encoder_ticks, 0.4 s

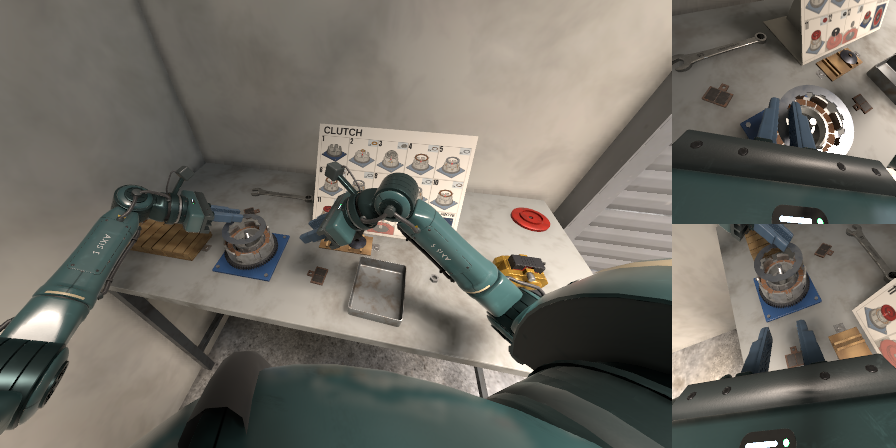R joints 23 31 -24 124 -130 76 -4, 464 -96 166, 50 58 -65, 76 -65 1, 33. L joints 54 17 -37 54 -92 68 -66, 636 65 112, 21 -80 -56, -97 -26 0, 14. Torso joints 452. Base. Head -19 44. Camera 107 -27 534, 68 -24 -69, -33 -94 0
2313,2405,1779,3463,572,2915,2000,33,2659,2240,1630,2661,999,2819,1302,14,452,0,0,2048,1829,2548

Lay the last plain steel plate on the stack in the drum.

2312,2405,1779,3463,572,2915,2000,33,2661,2235,1632,2647,1006,2823,1288,0,452,0,0,2048,1830,2547
